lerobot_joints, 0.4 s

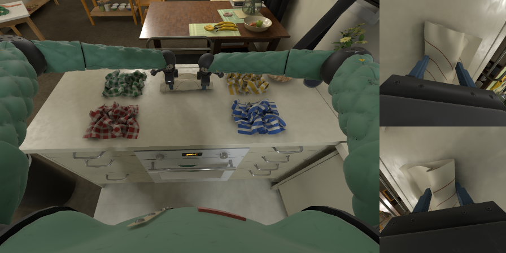R joints 80 30 -102 89 -120 63 -21, 898 -88 942, 38 0 -93, -93 -1 -38, 58. L joints 85 32 -107 90 63 -61 -21, 894 109 957, 36 0 -93, 93 0 36, 67. Torso joints 830. Base. Head 0 55. Camera 133 0 1581, 57 0 -82, 0 -100 0
{"right_j1.pos": 80.3, "right_j2.pos": 30.2, "right_j3.pos": -102.2, "right_j4.pos": 88.7, "right_j5.pos": -120.5, "right_j6.pos": 63.3, "right_j7.pos": -21.3, "right_grip.pos": 52, "left_j1.pos": 84.6, "left_j2.pos": 31.8, "left_j3.pos": -106.8, "left_j4.pos": 90.4, "left_j5.pos": 63.5, "left_j6.pos": -61.3, "left_j7.pos": -20.7, "left_grip.pos": 61, "t1.pos": 830.5, "forward.pos": 0.0, "left.pos": 0.0, "turn_left.pos": 0.0, "pan.pos": -0.1, "tilt.pos": 54.9}

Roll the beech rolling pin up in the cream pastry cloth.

{"right_j1.pos": 80.2, "right_j2.pos": 30.2, "right_j3.pos": -102.2, "right_j4.pos": 88.7, "right_j5.pos": -120.4, "right_j6.pos": 63.3, "right_j7.pos": -21.3, "right_grip.pos": 52, "left_j1.pos": 83.9, "left_j2.pos": 31.5, "left_j3.pos": -106.8, "left_j4.pos": 89.5, "left_j5.pos": 62.7, "left_j6.pos": -60.6, "left_j7.pos": -20.7, "left_grip.pos": 61, "t1.pos": 830.4, "forward.pos": 0.0, "left.pos": 0.0, "turn_left.pos": 0.0, "pan.pos": -0.1, "tilt.pos": 54.9}
